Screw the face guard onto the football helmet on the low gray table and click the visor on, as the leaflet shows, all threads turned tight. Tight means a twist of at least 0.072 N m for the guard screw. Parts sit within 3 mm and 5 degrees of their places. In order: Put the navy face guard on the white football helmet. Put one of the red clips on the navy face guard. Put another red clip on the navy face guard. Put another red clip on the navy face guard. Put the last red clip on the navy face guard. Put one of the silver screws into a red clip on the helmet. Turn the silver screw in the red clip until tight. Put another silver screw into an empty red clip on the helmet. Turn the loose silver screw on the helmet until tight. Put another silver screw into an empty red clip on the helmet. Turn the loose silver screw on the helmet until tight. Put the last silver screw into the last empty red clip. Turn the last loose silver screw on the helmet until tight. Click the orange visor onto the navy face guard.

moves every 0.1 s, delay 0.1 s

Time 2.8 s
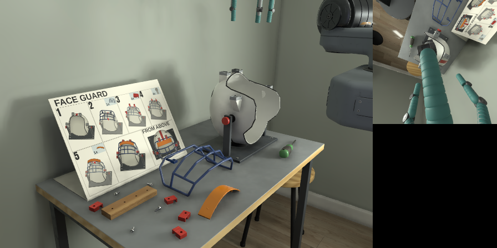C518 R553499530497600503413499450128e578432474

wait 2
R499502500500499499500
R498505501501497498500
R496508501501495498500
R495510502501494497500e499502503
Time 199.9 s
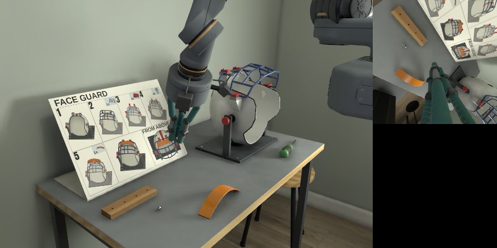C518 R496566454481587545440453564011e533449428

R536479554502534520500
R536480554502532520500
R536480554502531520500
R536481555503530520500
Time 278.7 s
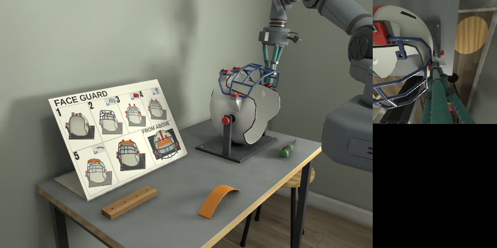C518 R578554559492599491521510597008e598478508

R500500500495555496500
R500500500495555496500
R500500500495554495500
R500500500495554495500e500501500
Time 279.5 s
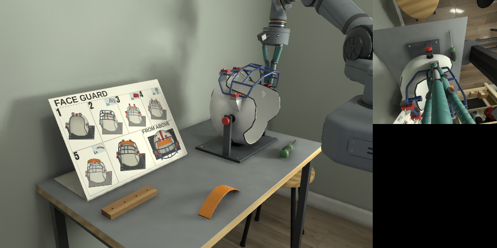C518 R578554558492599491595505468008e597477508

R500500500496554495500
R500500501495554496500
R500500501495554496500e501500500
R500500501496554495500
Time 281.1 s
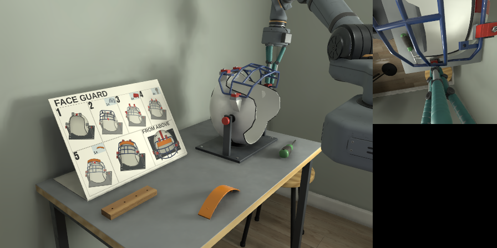C518 R578554558492599491401493512008e592475507

hold
hold
R500499501502482501505
R500499501503463503500
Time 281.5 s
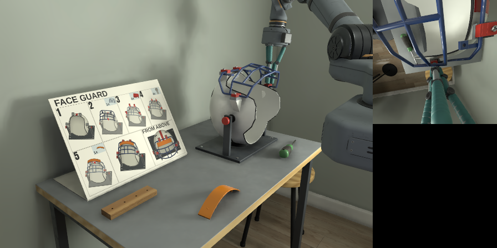C518 R578554559492599491400492501008e592475507

R500499501504451504500
R501501500505444505500
R500500500505442506500
R500500499505441505500
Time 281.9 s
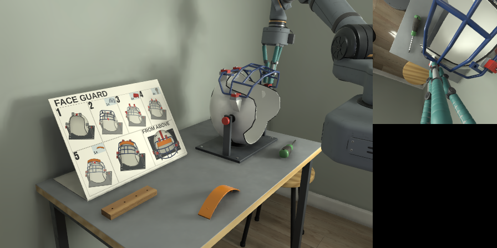C518 R578554559492599491431488428013e594475508

R500500500505441505500
R499500500505441505500
R500500500505442505500e507504501
R500500500505441506500
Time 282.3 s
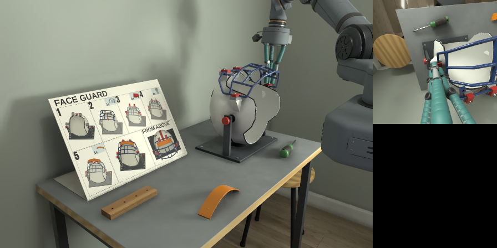C518 R578554559493599492513493401012e595476508

R500500499505441506500
R499500499505442505500
R499500500505442505500
R501500501505441505500
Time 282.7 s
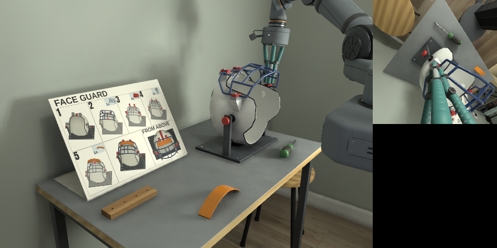C518 R578554559492599492590504457013e597477508

R501500500505442505500
R500500499505442505500
R499500500505442505500
R500500500505442505500
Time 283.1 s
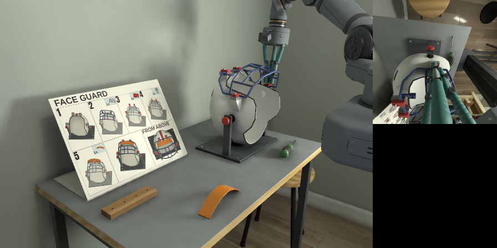C518 R578554559492599492590511543013e597477508

R501500500504441505500
R500500499504441505500
R499500500505442505500e503504500
R500501500505442505500
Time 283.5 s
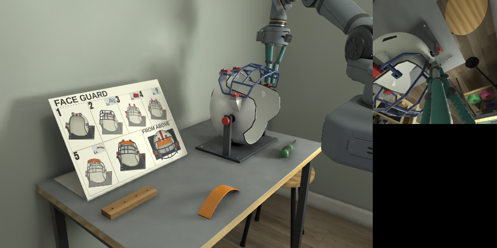C518 R578554559492599491534511594013e598478508

R501501500505441505500
R500500500505442505500
R499499500505446505500
R500500500505452504500
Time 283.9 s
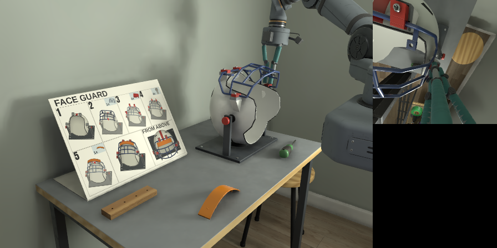C518 R578554559492599491443502582013e598478508

R501501500503471502500
R500501500501490501500
hold
hold
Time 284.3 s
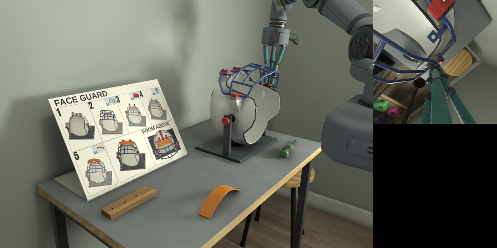C518 R578554559492599492429500571013e599478508

hold
hold
R500501500500500500487
hold
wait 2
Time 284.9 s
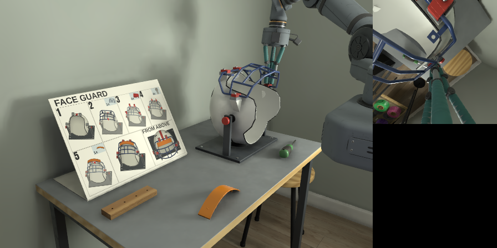C518 R578554559492599492429500571009e599478508

hold
hold
R500500500499502500500
R500500500498514499500
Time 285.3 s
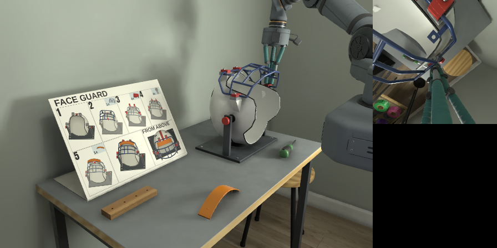C518 R578554558492599492430500571008e598478508

R500500500498528497500e501502500
R500500500497541496500
R500500500495549496500
R500500500495552496500
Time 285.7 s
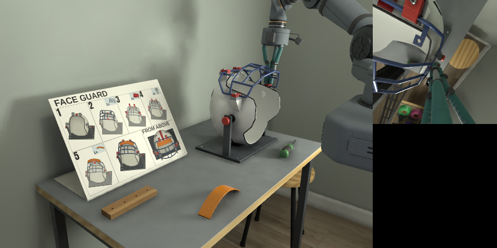C518 R578554558492599492470505595008e598479508

R500500500495554496500
R500500500495554496500
R500500501495553496500
R500500500495553496500
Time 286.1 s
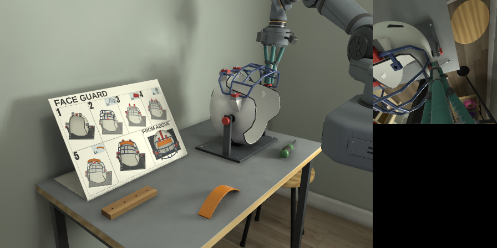C518 R578554559492599491557512582008e598478508

R500500500496554496500e502500500
R500500500495554495500
R500500500495553496500
R500500500495553496500
